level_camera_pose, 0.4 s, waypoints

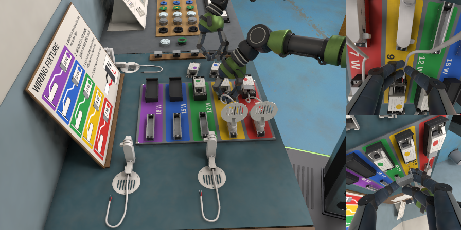R 125 614 948, 6 79 -62, 97 -20 -16, 14, tips 0 -16 144, 12 26 147, -12 3 140. L 164 705 827, -10 99 -7, -99 -10 -4, 0, tips 0 11 144, 12 -5 147, -12 -5 146. Base. Camera 764, -2 69 73, 100 3 0
R531654487506579438597480484014t500500500i500500500m500500500 L541676457490599493401490496000t500500500i500500500m500500500 B500500500

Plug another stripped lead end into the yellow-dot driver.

R531653487505579438597481484000t500516494i500471489 L541677457483598496401483499000t500479489i500518490m500518491
